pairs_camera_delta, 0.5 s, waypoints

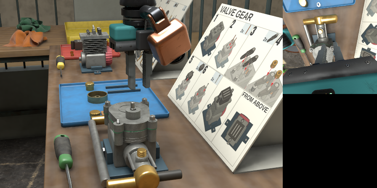R -5 -25 750, 0 94 34, 94 -12 33, 21. Camera 373, 0 -94 -35

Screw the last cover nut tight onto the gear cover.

position x=-22 y=+0 z=+45 rotation rx=+0.5 ry=-62.6 rz=-23.0
